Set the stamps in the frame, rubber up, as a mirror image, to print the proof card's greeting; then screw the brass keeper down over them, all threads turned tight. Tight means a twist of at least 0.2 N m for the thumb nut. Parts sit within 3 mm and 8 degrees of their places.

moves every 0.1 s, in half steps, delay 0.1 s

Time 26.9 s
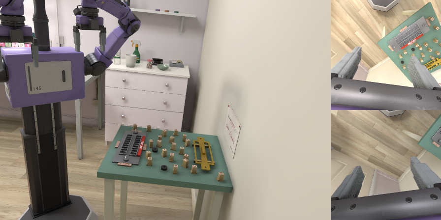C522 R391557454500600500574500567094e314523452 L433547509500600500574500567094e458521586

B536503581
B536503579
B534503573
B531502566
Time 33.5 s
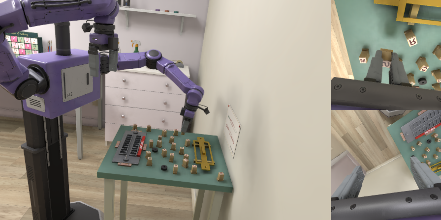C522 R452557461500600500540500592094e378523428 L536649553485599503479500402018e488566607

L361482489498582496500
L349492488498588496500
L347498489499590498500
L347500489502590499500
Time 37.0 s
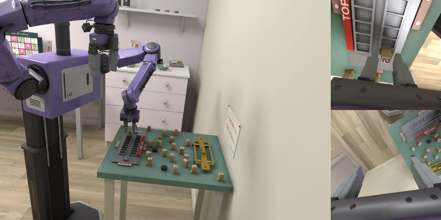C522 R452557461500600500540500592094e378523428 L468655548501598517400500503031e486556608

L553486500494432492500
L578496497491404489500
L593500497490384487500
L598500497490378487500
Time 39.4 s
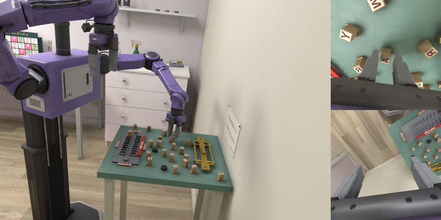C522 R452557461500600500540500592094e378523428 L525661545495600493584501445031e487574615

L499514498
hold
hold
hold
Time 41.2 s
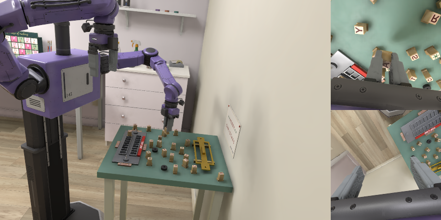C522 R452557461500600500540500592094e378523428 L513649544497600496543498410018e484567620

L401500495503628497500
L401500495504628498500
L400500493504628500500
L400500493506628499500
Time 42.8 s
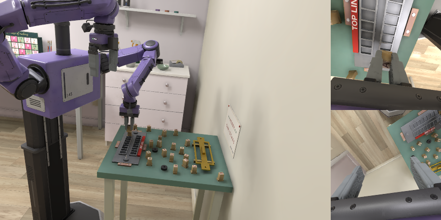C522 R452557461500600500540500592094e378523428 L467650541500600509400500505018e486556608

L501536502
L499548503
L501546502
L500538500
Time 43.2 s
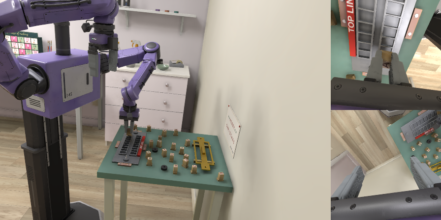C522 R452557461500600500540500592094e378523428 L467657542500600509400500505018e487559606

L500528500
L498518501
L500508500
hold
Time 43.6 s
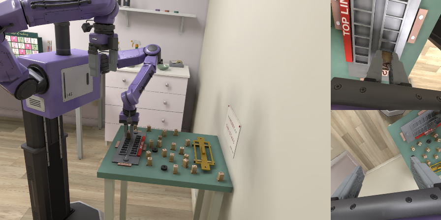C522 R452557461500600500540500592094e378523428 L467661542501600509400500505018e488561605

L500500500
hold
L500500500500500500513
hold
hold
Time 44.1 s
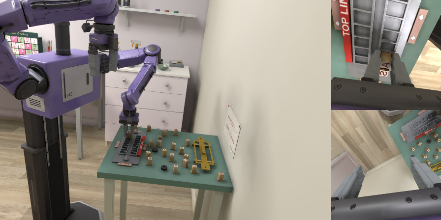C522 R452557461500600500540500592094e378523428 L467661542501600509400500505031e488561605

hold
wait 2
L500468500
L500442504500498500500e485478529
L505442524507492501500
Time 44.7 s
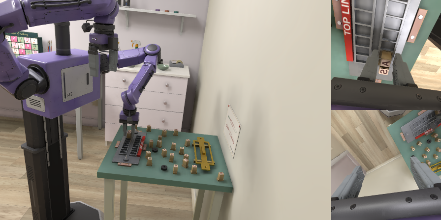C522 R452557461500600500540500592094e378523428 L467656542501600509400500504031e487559607

L511464552515480504500
L523484597527464505500
L530494627536452506500
L529500625535454504500
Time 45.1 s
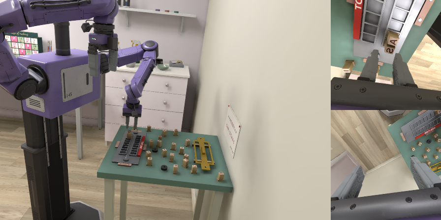C522 R452557461500600500540500592094e378523428 L470652556495598521401498486031e482557617

L521504598529466502500
L511504557520480500500
L505502526
hold
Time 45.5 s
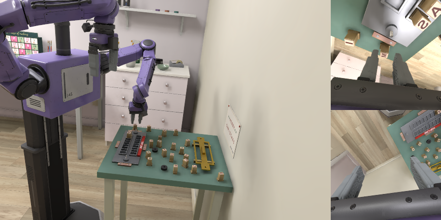C522 R452557461500600500540500592094e378523428 L473652568490594532404500471031e480557622

L501500502
hold
L499504503
L497524508
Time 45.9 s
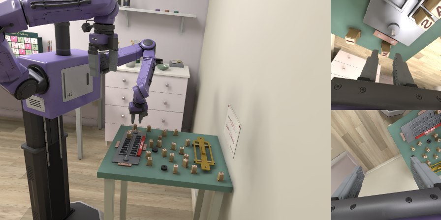C522 R452557461500600500540500592094e378523428 L473652569490594533404500470031e480557622

L496546515500502500500
L495556518
L495550518
L497532512
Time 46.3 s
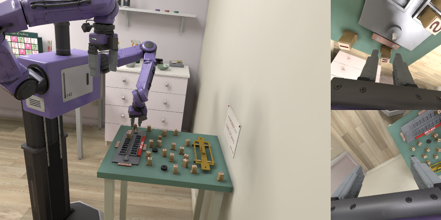C522 R452557461500600500540500592094e378523428 L472661571490594533404500471031e481560621

hold
hold
hold
hold
L500500500500500500469
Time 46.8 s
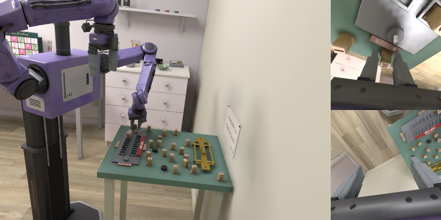C522 R452557461500600500540500592094e378523428 L472662572491594533404500471031e481561622

hold
hold
hold
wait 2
L500472500
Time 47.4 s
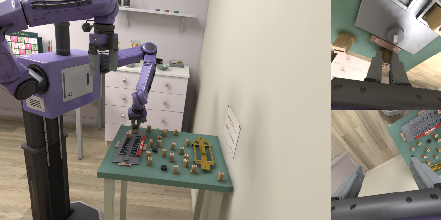C522 R452557461500600500540500592094e378523428 L472662572491594533404500471018e481561622

L500444496
L497426479498506501500
L493428457500512500500
L487448420500522500500
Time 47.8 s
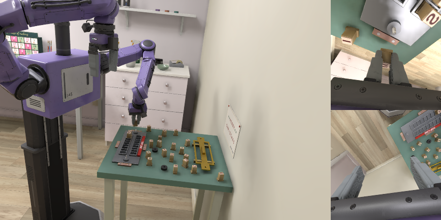C522 R452557462500600500540500592094e378523428 L472652569492594532403500474018e479556623

L482472385500530500500
L478492361501536502500
L475500355499538503500
L477506378499532503500
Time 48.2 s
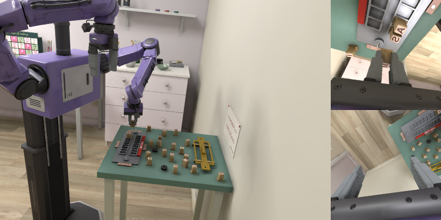C522 R452557461500600500540500592094e378523428 L469648548498594535400501494018e487553598

L482508414498524501500
L489508452
hold
L500502496498502501500
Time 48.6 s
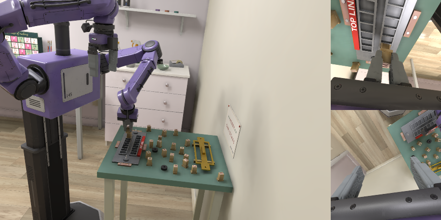C522 R452557461500600500540500592094e378523428 L466649536502594535400500504018e488554585

hold
hold
L500520500
L500538500
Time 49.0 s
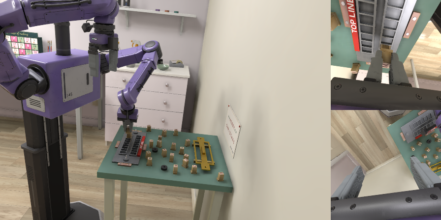C522 R452557461500600500540500592094e378523428 L467650536501594534400500505018e488554585

L500550500
L502546499
L502538499
L500530500
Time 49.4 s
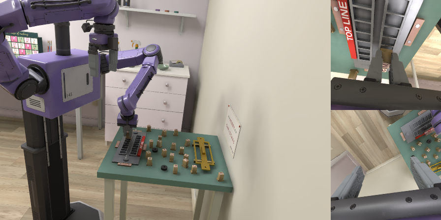C522 R452557461500600500540500592094e378523428 L467658536501594534400500505018e490559582

L498518501
hold
hold
hold
L500500500500500500513
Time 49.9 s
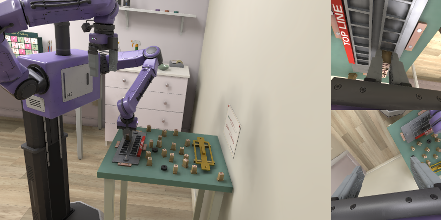C522 R452557461500600500540500592094e378523428 L467660536502594534400500505018e490560582

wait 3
L500500500
hold
hold
L500470500
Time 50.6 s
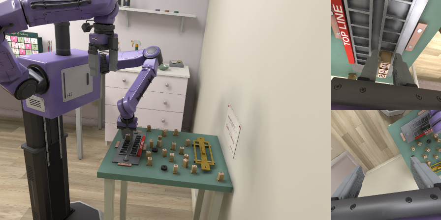C522 R452557461500600500540500592094e378523428 L467660536502594534400500505031e490560582

L503442501499498498500
L512442508497484495500
L525464517494464487500
L551486529488430479500
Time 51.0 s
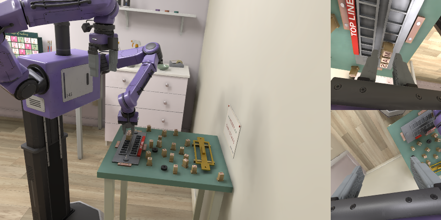C522 R452557461500600500540500592094e378523428 L469652537502594533400503496031e489555587

L574496541484402470500
L589500549481382469500
L594502551480374470500
L594502551480370472500
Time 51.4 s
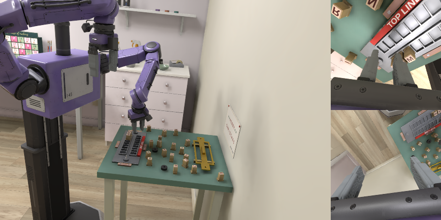C522 R452557461500600500540500592094e378523428 L483652545500597523425515436031e487558606

L594502551481368473500
L594500551481368478500
L596500551481368482500
L594500551482368489500
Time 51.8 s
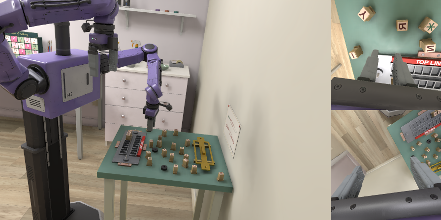C522 R452557461500600500540500592094e378523428 L499652554500599511497511401031e481564623

L589502549483374492500
L574508541487396495500
L553514529489426496500
L529510515495458498500
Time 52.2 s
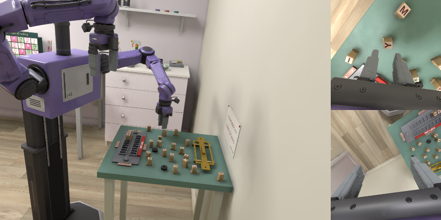C522 R452557461500600500540500592094e378523428 L513653561499600501559501419031e477569631

hold
hold
L500500500
hold
L500504500
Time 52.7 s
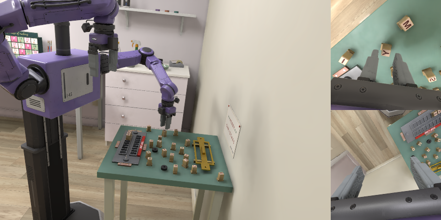C522 R452557461500600500540500592094e378523428 L514654562500600500566500424031e477570631

L500522500
L500542500
L500550500
L500546500
